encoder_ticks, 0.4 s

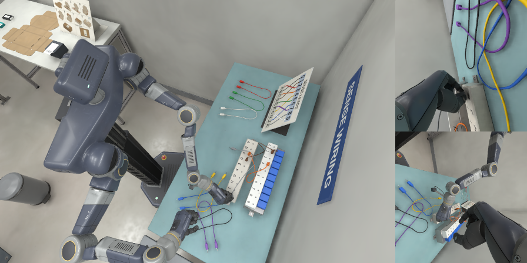R joints 98 81 -79 96 126 -80 -115, 401 -372 307, 57 10 -82, -17 99 0, 14, tips 15 26 124, 15 68 125, 6 43 74, -10 40 66, -22 39 59. L joints -32 70 -126 45 -163 46 -127, 536 -216 52, 74 27 -62, -34 94 1, 0, tips 17 -43 122, 15 -63 126, 7 -45 63, -10 -43 56, -22 -42 51. Torso joints 737. Base. Camera 522 -411 1222, -15 42 -89, 99 11 -12
3163,2964,1145,3141,3484,1135,740,14,15,26,124,15,68,125,6,43,74,-10,40,66,-22,39,59,1679,2843,616,2557,194,2577,598,0,17,-43,122,15,-63,126,7,-45,63,-10,-43,56,-22,-42,51,737,0,0,2048

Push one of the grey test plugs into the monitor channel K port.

3162,2964,1145,3139,3484,1134,739,14,15,26,124,15,68,125,6,43,74,-10,40,66,-21,39,59,1668,2842,619,2539,203,2571,590,0,16,-41,122,15,-64,126,7,-45,63,-10,-42,56,-22,-41,51,737,0,0,2048
